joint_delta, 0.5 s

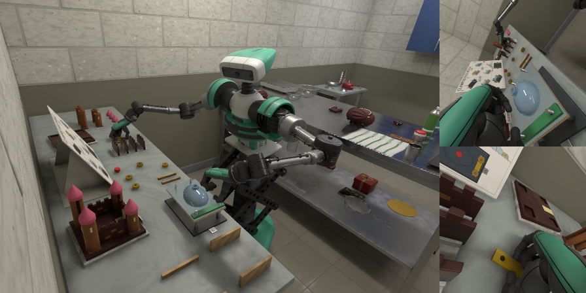R joints 32 53 -10 92 38 -71 27, 583 -458 -5, 2 -2 -100, 95 -32 3, 8, tips 17 30 106, 18 63 108, 6 43 70, -10 40 62, -21 40 55. L joints 91 83 -76 90 134 -68 -94, 518 367 127, 39 -13 -91, -4 99 -16, 16, tips 17 -26 107, 17 -69 108, 6 -44 74, -10 -40 66, -21 -39 60. Torso joints 206. Base. Camera 920 924 658, -55 -71 -45, -81 58 7

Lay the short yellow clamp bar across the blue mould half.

R514507504512509475500492t501506497i502490496m500500495r500500496l500501497 L500501500501501500499499t500501500i500500500m500500500r500500500l500500499 B500500500
